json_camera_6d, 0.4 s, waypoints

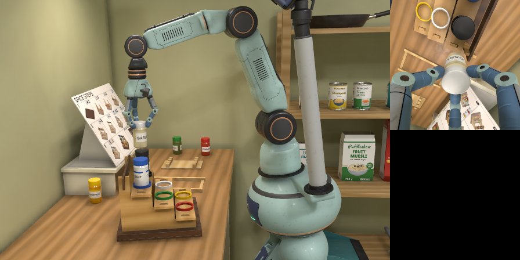R -185 -22 1375, 2 97 23, -99 0 10, 38, tips 0 -26 146, 24 14 146, -24 14 146. Base. Camera 1445, -3 -97 -23
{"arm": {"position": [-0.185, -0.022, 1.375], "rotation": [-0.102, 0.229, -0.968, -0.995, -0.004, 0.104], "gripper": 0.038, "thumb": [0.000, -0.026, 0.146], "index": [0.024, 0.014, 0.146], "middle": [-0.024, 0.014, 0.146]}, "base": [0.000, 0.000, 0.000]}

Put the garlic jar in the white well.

{"arm": {"position": [-0.113, 0.044, 1.350], "rotation": [0.023, 0.223, -0.975, -0.999, 0.034, -0.016], "gripper": 0.024, "thumb": [0.000, -0.014, 0.142], "index": [0.007, 0.006, 0.139], "middle": [-0.008, 0.005, 0.139]}, "base": [0.000, 0.000, 0.000]}
